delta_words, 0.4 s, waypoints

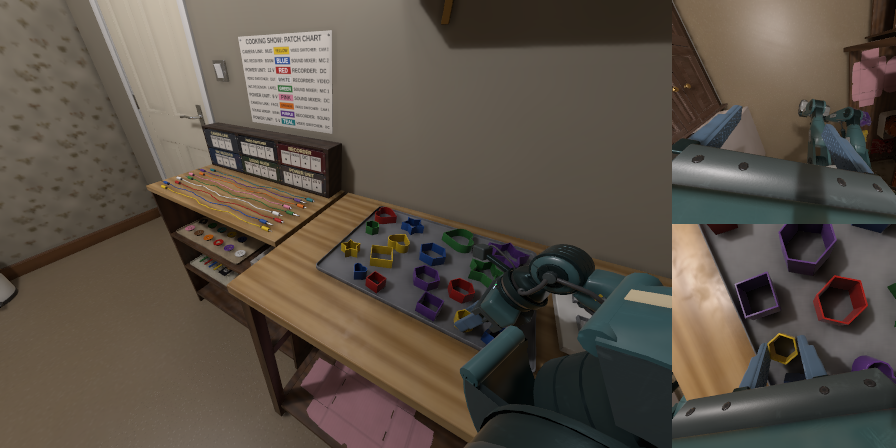R 273 446 325, -28 92 27, 72 2 69, 37. L -529 178 -62, 0 100 0, 85 0 53, 110. Base. Head -32 33. Camera 474, 0 55 84, 100 0 0

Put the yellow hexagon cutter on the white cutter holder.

R up 5 close 12 L right 0 B500500500
